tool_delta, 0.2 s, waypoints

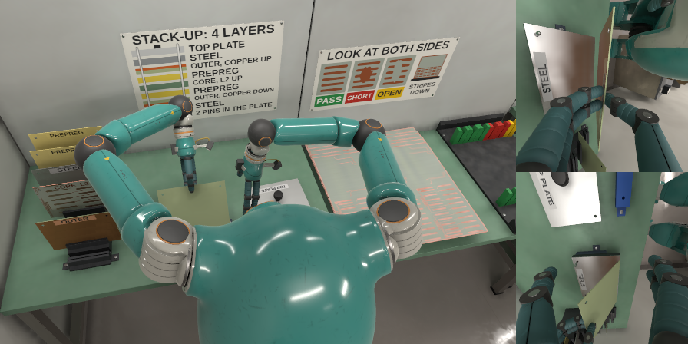R -11 930 741, -18 98 -3, 21 1 -98, 126, tips 0 -75 146, 12 74 147, -12 74 147. L -170 924 749, 13 74 -66, 17 -67 -72, 0, tips 0 9 145, 12 -5 146, -12 -6 146. Base. Camera 1115, 2 75 66, 100 -3 0

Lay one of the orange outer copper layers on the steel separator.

R500500500i500500500m500500500 L501484512490500501500t500489495i500509496m500509496 B500500500
